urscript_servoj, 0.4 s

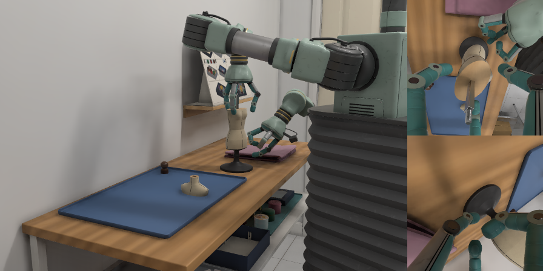R joints 46 19 -58 114 -156 91 157, 456 73 890, 22 60 -77, 27 72 64, 10, tips 0 0 147, 16 10 108, -17 10 108. L joints 107 33 -98 105 -110 106 -83, 475 140 1055, 1 0 -100, -51 -86 0, 82, tips 0 49 147, 42 -24 147, -42 -25 146. Torso joints 380. Base. Camera -539 1095 1228, 77 -61 -19, -62 -78 -1
servoj([0.7954, 0.3297, -1.0104, 1.9852, -2.7243, 1.5827, 2.7402]) # right
rq_move(238) # right
set_thumb([0.000, 0.000, 0.147]) # right
set_index([0.016, 0.010, 0.108]) # right
set_middle([-0.017, 0.010, 0.108]) # right
servoj([1.8714, 0.5827, -1.7037, 1.8408, -1.9200, 1.8555, -1.4512]) # left
rq_move(108) # left
set_thumb([0.000, 0.049, 0.147]) # left
set_index([0.042, -0.024, 0.147]) # left
set_middle([-0.042, -0.025, 0.146]) # left
set_torso([0.380])
set_base([0.000, 0.000, 0.0000])

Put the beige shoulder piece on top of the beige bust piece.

servoj([0.7960, 0.3286, -1.0114, 1.9853, -2.7259, 1.5835, 2.7410]) # right
set_thumb([0.000, 0.000, 0.146]) # right
set_index([0.016, 0.009, 0.108]) # right
set_middle([-0.017, 0.010, 0.109]) # right
servoj([2.0892, 0.6641, -1.7025, 1.8089, -1.8188, 2.0302, -1.6184]) # left
rq_move(107) # left
set_thumb([0.000, 0.050, 0.147]) # left
set_index([0.043, -0.024, 0.147]) # left
set_middle([-0.043, -0.025, 0.146]) # left
set_base([0.000, 0.000, -0.0004])
